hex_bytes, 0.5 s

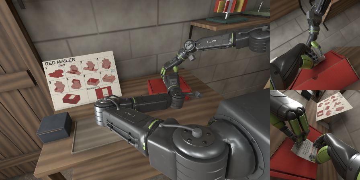R 185 444 731, -1 100 0, -100 -1 3, 34, tips 15 22 124, 21 71 125, 4 72 125, -13 72 122, -27 74 109. L 192 428 656, 13 67 73, -3 74 -67, 0, tips 15 -41 125, 21 -52 125, 4 -51 126, -13 -47 122, -28 -49 110. Base. Camera 1379, -4 57 82, 100 8 0

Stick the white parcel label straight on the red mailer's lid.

8007F3753800800800A448008008008008008008008008008008008008008008007FA8028037F27EE811FFF800800800800800800800800800800800800800800800800800800
